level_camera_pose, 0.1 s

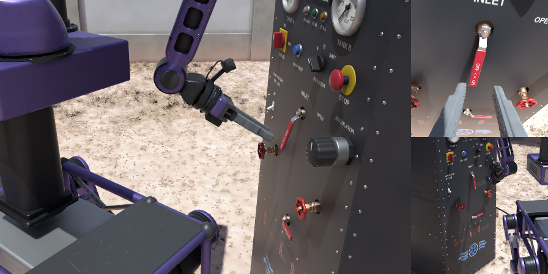R 142 372 830, 85 52 2, 7 -8 -99, 36. Camera 1056, 1 42 91, 100 -3 0
R535593458585552502507492401036

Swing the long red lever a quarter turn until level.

R537593459585553502500505400036
